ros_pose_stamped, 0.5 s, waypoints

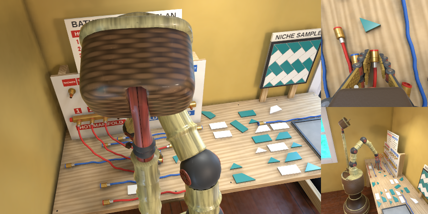R 505 -9 25, -2 -39 -92, -94 33 -12, 22. Base. Camera -318 268 1057, 73 -27 -62, -37 -93 -3
pose: {position: {x: 0.5054, y: -0.0086, z: 0.0251}, orientation: {x: 0.556, y: -0.806, z: 0.160, w: 0.122}}
gripper: {position: 0.0221}
base: {forward: 0.0000, left: 0.0000, turn_left: 0.000}

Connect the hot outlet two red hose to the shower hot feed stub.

pose: {position: {x: 0.5793, y: 0.1171, z: 0.1560}, orientation: {x: 0.730, y: -0.654, z: 0.173, w: 0.097}}
gripper: {position: 0.0002}
